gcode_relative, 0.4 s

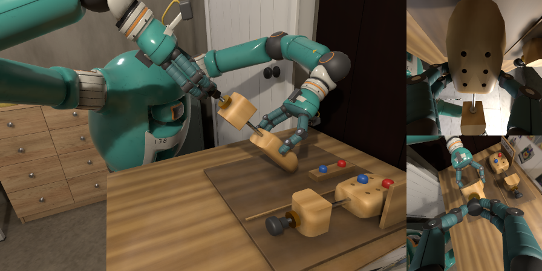R 475 -138 1089, 29 63 -72, 70 -65 -28, 18, tips 0 -18 144, 12 16 146, -12 18 146. L 544 9 929, -32 -67 -67, 90 -44 2, 75, tips 0 47 145, 12 -47 146, -12 -43 146. Base. Camera 789 -464 1160, -66 65 -37, 72 69 -8

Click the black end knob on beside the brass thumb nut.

T1 G91 G1 X2.0 Y3.4 Z-4.4 A0.0 B0.0 C0.0 S3.5
T2 G91 G1 X0.0 Y0.0 Z0.0 A0.0 B0.0 C0.0 S60.2
